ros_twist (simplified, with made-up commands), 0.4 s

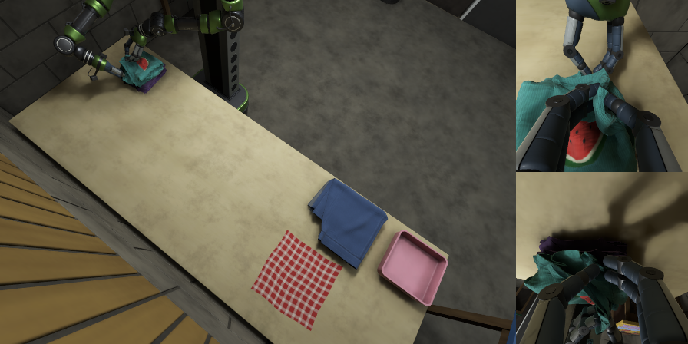R 504 -85 63, -46 9 -89, 14 -97 -18, 5, tips 0 -12 145, 12 10 146, -12 10 146. L 426 -94 104, 77 -11 -63, -14 -99 0, 0, tips 0 7 145, 12 -8 148, -12 -8 147. Base. Camera 835 937 1113, -32 -15 -93, -62 78 8

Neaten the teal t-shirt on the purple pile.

right_twist: {linear: {x: 0.001, y: 0.000, z: -0.001}, angular: {x: 0.00, y: 0.00, z: 0.00}}
right_gripper: {position: 0.006}
right_thumb: {thumb_x: 0.000, thumb_y: 0.000, thumb_z: 0.000}
right_index: {index_x: 0.000, index_y: 0.000, index_z: 0.000}
right_middle: {middle_x: 0.000, middle_y: 0.000, middle_z: 0.000}
left_twist: {linear: {x: 0.060, y: -0.020, z: -0.018}, angular: {x: 0.07, y: 0.37, z: 0.05}}
left_gripper: {position: 0.000}
left_thumb: {thumb_x: 0.000, thumb_y: 0.000, thumb_z: 0.000}
left_index: {index_x: 0.000, index_y: 0.000, index_z: 0.000}
left_middle: {middle_x: 0.000, middle_y: 0.000, middle_z: 0.000}
cmd_vel: {linear: {x: 0.000, y: 0.000}, angular: {z: 0.000}}
